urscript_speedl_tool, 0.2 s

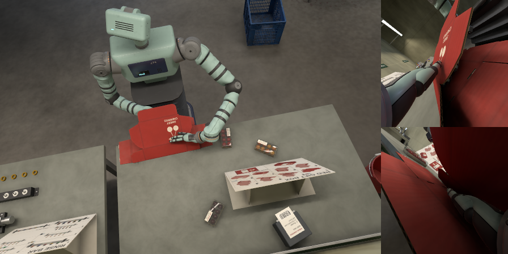R -242 1334 578, 35 92 -20, 51 -36 -78, 25, tips 46 87 63, 22 119 83, 4 129 85. L -144 1274 520, -32 95 0, 95 32 0, 25, tips 46 -87 61, 22 -120 81, 3 -129 86. Base. Camera 2096, -8 90 43, 100 9 0

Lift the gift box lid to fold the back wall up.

speedl(in_tool([0.000, 0.000, 0.000, 0.00, 0.00, 0.00]), a=5) # right
rq_move(224) # right
set_thumb([0.000, 0.000, 0.000]) # right
set_index([0.000, 0.000, 0.000]) # right
set_middle([0.000, 0.000, 0.000]) # right
speedl(in_tool([0.020, 0.007, 0.023, -0.06, 0.00, 0.01]), a=5) # left
rq_move(169) # left
set_thumb([0.000, 0.000, 0.000]) # left
set_index([0.000, 0.000, 0.000]) # left
set_middle([0.000, 0.000, 0.000]) # left
set_base([0.000, 0.000, 0.00])
